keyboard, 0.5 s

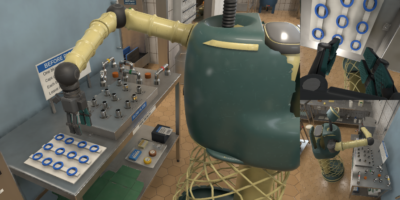R -318 598 822, 1 100 -1, 43 0 90, 53. Base. Camera 750, -3 51 86, 100 6 0

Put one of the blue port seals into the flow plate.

> a35 f84 w50 e2
